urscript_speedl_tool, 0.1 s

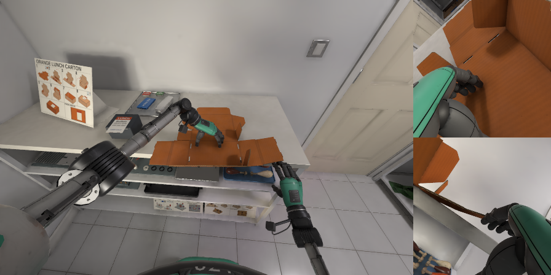R 283 550 332, -2 52 85, -2 -85 52, 89, tips 15 -5 124, 21 100 126, 4 98 126, -12 100 122, -28 98 106. L 8 511 474, 1 100 0, -100 1 3, 90, tips 15 6 124, 21 -99 125, 3 -98 124, -12 -100 122, -28 -98 106. Base. Head 3 43. Camera 1426, 0 70 71, 100 0 0

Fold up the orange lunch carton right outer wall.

speedl(in_tool([0.073, 0.190, -0.038, 0.56, 0.01, 0.01]), a=5) # right
rq_move(16) # right
set_thumb([0.000, 0.000, 0.000]) # right
set_index([0.000, 0.000, 0.000]) # right
set_middle([0.000, 0.000, 0.000]) # right
set_ring([0.000, 0.000, 0.000]) # right
set_little([0.000, 0.000, 0.000]) # right
speedl(in_tool([0.000, 0.000, 0.000, 0.00, 0.00, 0.00]), a=5) # left
rq_move(18) # left
set_thumb([0.000, 0.000, 0.000]) # left
set_index([0.000, 0.000, 0.000]) # left
set_middle([0.000, 0.000, 0.000]) # left
set_ring([0.000, 0.000, 0.000]) # left
set_little([0.000, 0.000, 0.000]) # left
set_base([0.000, 0.000, 0.00])
set_head([0.00, 0.00])
